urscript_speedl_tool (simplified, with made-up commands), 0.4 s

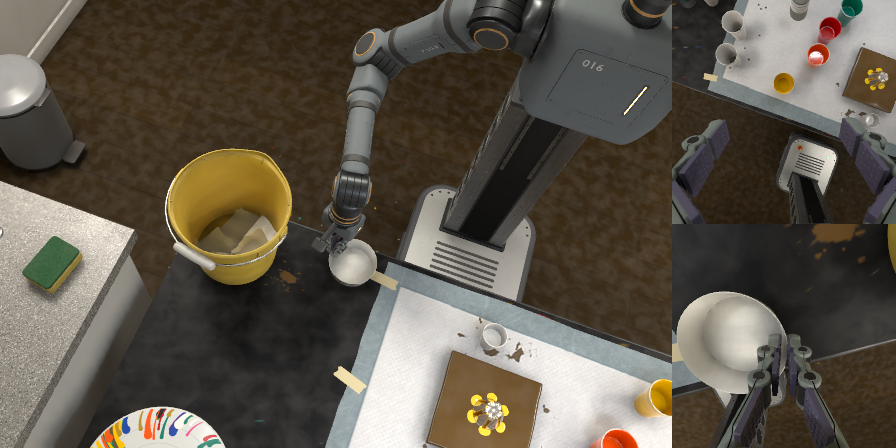R 113 1307 586, -5 99 -9, -79 1 61, 5. L 777 888 359, 0 91 -42, -100 -1 -3, 106. Camera 1346, 8 89 44, 100 -9 0

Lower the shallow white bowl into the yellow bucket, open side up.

right: speedl(in_tool([0.030, -0.007, -0.120, -0.01, -0.02, -0.01]), a=5)
right: rq_move(255)
left: speedl(in_tool([0.000, 0.000, 0.000, 0.00, 0.00, 0.00]), a=5)
left: rq_move(0)
